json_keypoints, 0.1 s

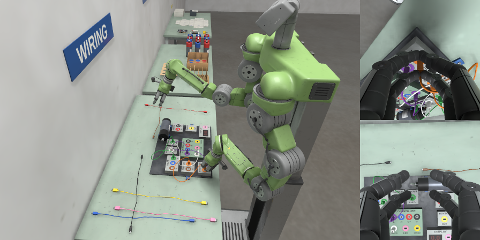R 567 -337 1114, 41 0 -91, 0 -100 0, 30, tips 18 -23 147, 18 23 146, -18 23 147, -18 -23 147. L 254 -53 868, 22 -23 -95, 71 70 0, 0, tips 18 3 145, 18 -6 145, -18 -7 146, -18 9 147. Base. Camera 331 947 1925, 6 -80 -59, -100 -8 0
{"right": {"points": [518.1, -337.2, 1223.6, 567.3, -312.0, 1114.2, 567.2, -362.3, 1114.1], "thumb": [18.4, -23.1, 146.6], "index": [18.4, 23.2, 146.4], "middle": [-18.4, 23.1, 146.7], "ring": [-18.4, -22.8, 146.5]}, "left": {"points": [227.2, -25.8, 981.2, 261.0, -46.3, 867.5, 246.8, -60.4, 867.5], "thumb": [18.4, 2.9, 144.9], "index": [18.4, -5.7, 145.2], "middle": [-18.4, -6.8, 146.3], "ring": [-18.4, 8.5, 146.6]}, "base": [0.0, 0.0, 0.000]}

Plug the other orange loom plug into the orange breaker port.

{"right": {"points": [518.5, -337.4, 1223.5, 567.8, -312.3, 1114.1, 567.7, -362.3, 1114.0], "thumb": [18.4, -22.5, 146.5], "index": [18.4, 23.3, 146.4], "middle": [-18.4, 22.6, 146.6], "ring": [-18.4, -23.4, 146.5]}, "left": {"points": [228.0, -25.8, 976.3, 261.3, -45.4, 862.3, 247.1, -59.5, 862.3], "thumb": [18.4, -33.1, 115.0], "index": [18.4, 42.8, 98.6], "middle": [-18.4, 44.5, 96.6], "ring": [-18.4, -43.4, 96.7]}, "base": [0.1, 0.0, 0.000]}
